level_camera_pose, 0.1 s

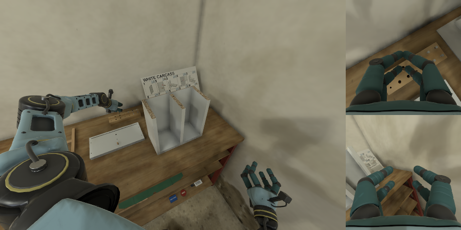R 330 499 224, 33 2 94, 90 30 -32, 40, tips 18 -28 131, 19 28 131, -19 28 131, -19 -28 131. L -369 564 674, 5 79 61, 100 0 -9, 0, tips 19 5 131, 19 -7 131, -19 -9 131, -19 11 131. Base. Head 34 43. Camera 656, 0 68 73, 100 0 0
R582625306533502594590530468040t500500500i500500500m500500500r500500500 L408641419505579561600500491000t500500500i500500500m500500500r500500500 B500500500 E500500

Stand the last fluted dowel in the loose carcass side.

Rt500500499 L410635408510579560599500483000t500497499i500505498m500504499r500495498
